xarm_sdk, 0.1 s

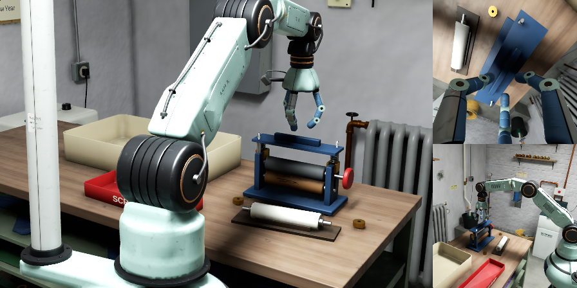R 639 -45 215, 0 0 -100, 99 -13 -1, 42, tips 0 -29 147, 25 14 146, -25 15 146. Base. Camera -835 -469 638, 87 39 -30, 41 -91 0
arm.set_servo_cartesian([639.4, -44.6, 215.1, -179.7, -0.1, 82.5])
arm.set_gripper_position(250)
arm.move_thumb(0.0, -29.1, 146.9)
arm.move_index(25.2, 14.2, 146.3)
arm.move_middle(-24.9, 14.6, 146.1)
base.move(0.0, 0.0, 0.0)

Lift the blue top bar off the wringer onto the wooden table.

arm.set_servo_cartesian([639.3, -44.6, 194.9, -179.7, -0.1, 82.5])
arm.move_index(25.7, 14.9, 146.3)
arm.move_middle(-24.9, 14.4, 146.1)
